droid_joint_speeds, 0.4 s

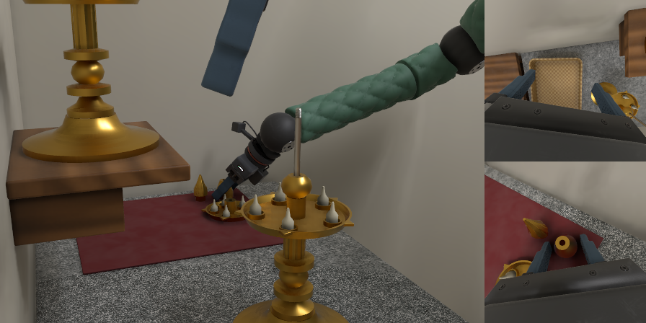R joints -5 49 -15 90 7 -51 69, 657 -677 780, 52 -42 -74, -62 -78 0, 56. L joints 51 33 -51 109 42 -102 40, 803 141 1155, 35 5 -93, -19 -97 -13, 110. Torso joints 916. Base. Camera 876 545 1205, -20 -94 -27, -98 21 0

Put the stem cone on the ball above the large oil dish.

[0.00, 0.00, 0.00, 0.00, 0.00, -0.01, 0.00, 0.71, 0.00, 0.00, 0.00, 0.00, 0.00, 0.00, 0.00, 0.00, 0.000, 0.000, 0.000, 0.000]
